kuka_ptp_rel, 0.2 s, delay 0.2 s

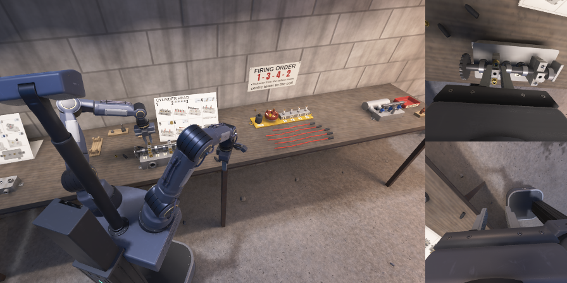R joints 29 11 9 105 -24 59 -100, 382 -387 185, 0 0 -100, -100 -1 0, 40. L joints 16 43 47 98 -52 71 82, 466 109 151, 0 0 -100, 50 -87 0, 19. Torso joints 576. Base. Camera -348 -550 1037, 70 22 -68, 28 -96 -2

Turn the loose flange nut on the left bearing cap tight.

L: PTP_REL {A1 0.03, A2 0.00, A3 0.02, A4 0.03, A5 -0.19, A6 -0.14, A7 -0.63}
